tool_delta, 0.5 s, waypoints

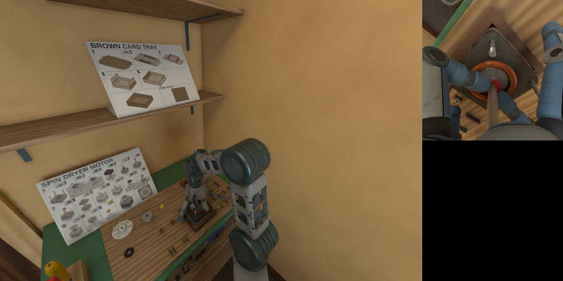R -69 656 481, 0 100 1, -68 0 73, 16, tips 0 -17 127, 97 0 156, 0 18 127, -98 0 156. Base. Camera 732, 0 50 87, 100 0 0

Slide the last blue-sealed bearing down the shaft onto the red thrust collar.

R500500459500500500516t500491500i519500488m500508500r481500488 B500500500
